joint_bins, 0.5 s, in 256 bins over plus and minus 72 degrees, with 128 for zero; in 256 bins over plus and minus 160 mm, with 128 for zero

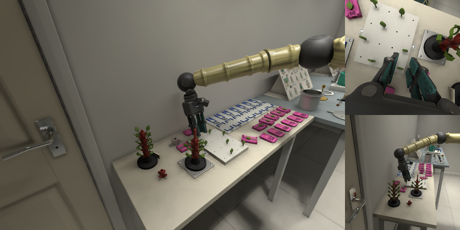R joints 90 14 75 61 -68 -91 -133, 855 -1 81, -34 1 -94, 5 100 0, 30. Torso joints 665. Camera 400 473 506, 72 -52 -46, -61 -79 -7

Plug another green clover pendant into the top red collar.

126 127 126 126 128 130 127 68 128
